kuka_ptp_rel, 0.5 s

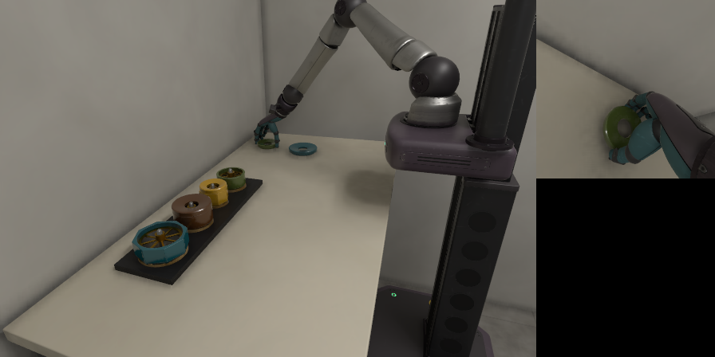R joints 36 61 11 81 49 5 -70, 634 -260 17, 1 0 -100, 98 -20 1, 80, tips 15 2 125, 21 97 125, 4 98 125, -13 93 121, -28 94 107. Torso joints 728. Base. Camera 111 988 490, 35 -83 -42, -93 -37 -5

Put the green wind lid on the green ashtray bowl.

PTP_REL {A1 -2.24, A2 -3.39, A3 -3.48, A4 0.96, A5 0.17, A6 2.83, A7 2.59}
GRIP(65.4)
